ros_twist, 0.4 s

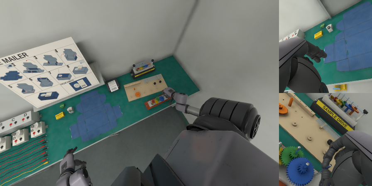R 225 -430 884, 6 -1 -100, 95 -31 6, 0, tips 15 37 108, 21 52 109, 5 45 63, -12 42 56, -28 39 51. L 381 348 1005, 0 0 -100, -100 0 0, 96, tips 15 12 123, 26 -105 124, 5 -106 125, -16 -106 122, -40 -102 103. Base. Camera 197 -42 1729, 24 -27 -93, -74 -67 0

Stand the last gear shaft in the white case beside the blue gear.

right_twist: {linear: {x: 0.001, y: 0.000, z: -0.004}, angular: {x: 0.00, y: 0.00, z: 0.00}}
right_gripper: {position: 0.000}
right_thumb: {thumb_x: 0.004, thumb_y: 0.001, thumb_z: 0.001}
right_index: {index_x: 0.000, index_y: 0.000, index_z: 0.000}
right_middle: {middle_x: 0.000, middle_y: 0.000, middle_z: 0.000}
right_ring: {ring_x: 0.000, ring_y: 0.003, ring_z: -0.002}
right_little: {little_x: -0.001, little_y: 0.003, little_z: -0.001}
left_twist: {linear: {x: 0.000, y: 0.000, z: 0.000}, angular: {x: 0.00, y: 0.00, z: 0.00}}
left_gripper: {position: 0.096}
left_thumb: {thumb_x: 0.000, thumb_y: 0.000, thumb_z: 0.000}
left_index: {index_x: 0.000, index_y: 0.000, index_z: 0.000}
left_middle: {middle_x: 0.000, middle_y: 0.000, middle_z: 0.000}
left_ring: {ring_x: 0.000, ring_y: 0.000, ring_z: 0.000}
left_little: {little_x: 0.000, little_y: 0.000, little_z: 0.000}
cmd_vel: {linear: {x: 0.000, y: 0.000}, angular: {z: 0.000}}
